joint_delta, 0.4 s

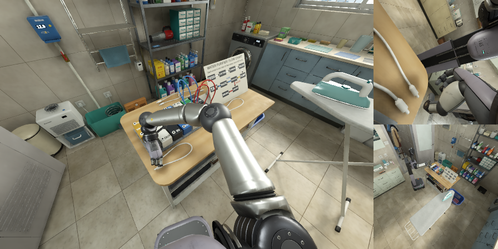R joints 101 10 58 73 146 89 30, 416 28 830, -9 24 -97, -98 -21 4, 14, tips 14 21 90, 14 58 92, 5 37 62, -8 34 55. Torso joints 704. Base. Head -18 48. Camera 127 -25 1375, 64 -21 -74, -31 -95 0

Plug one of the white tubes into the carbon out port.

R460490492488487459498501t500500500m500500499r500500500 B500500500 E499500
